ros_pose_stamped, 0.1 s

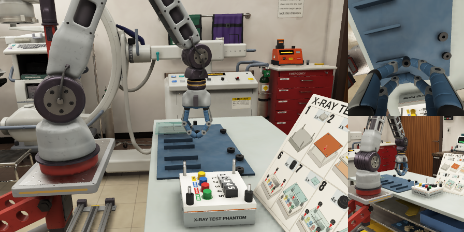R 663 109 105, 0 1 -100, 98 -19 0, 11, tips 18 -12 147, 18 15 147, -18 6 144, -18 -5 144. Base. Camera 540 -774 405, 5 96 -26, 100 -6 -3
pose: {position: {x: 0.6632, y: 0.1088, z: 0.1050}, orientation: {x: -0.771, y: -0.636, z: -0.006, w: 0.004}}
gripper: {position: 0.0112}
thumb: {thumb_x: 0.0184, thumb_y: -0.0125, thumb_z: 0.1470}
index: {index_x: 0.0184, index_y: 0.0147, index_z: 0.1468}
middle: {middle_x: -0.0184, middle_y: 0.0060, middle_z: 0.1440}
ring: {ring_x: -0.0184, ring_y: -0.0055, ring_z: 0.1441}
base: {forward: 0.0000, left: 0.0000, turn_left: 0.000}

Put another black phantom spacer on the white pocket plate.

pose: {position: {x: 0.6432, y: 0.0413, z: 0.1150}, orientation: {x: -0.773, y: -0.635, z: -0.002, w: 0.003}}
gripper: {position: 0.0000}
thumb: {thumb_x: 0.0184, thumb_y: 0.0001, thumb_z: 0.1418}
index: {index_x: 0.0184, index_y: -0.0035, index_z: 0.1391}
middle: {middle_x: -0.0184, middle_y: -0.0030, middle_z: 0.1393}
ring: {ring_x: -0.0184, ring_y: 0.0042, ring_z: 0.1398}
base: {forward: 0.0000, left: -0.0002, turn_left: 0.000}
